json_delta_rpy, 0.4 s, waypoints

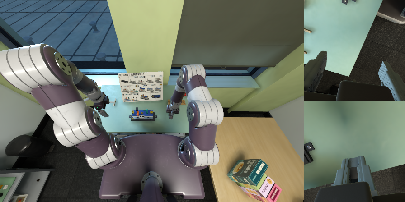R 377 -161 121, 0 0 -100, -14 -99 0, 15. L 330 305 314, 0 0 -100, -99 -16 0, 94. Base. Head 0 58. Camera 12 1 916, 53 0 -85, 0 -100 0

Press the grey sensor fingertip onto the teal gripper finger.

{"right": {"position": {"x": 22.8, "y": 152.7, "z": 55.9}, "rotation": {"roll": 0.2, "pitch": 0.3, "yaw": 6.5}, "grip": 0.00}, "left": {"position": {"x": 0.1, "y": 0.4, "z": -0.2}}, "base": {"forward": 0.0, "left": 0.1, "turn_left": 0.0}}
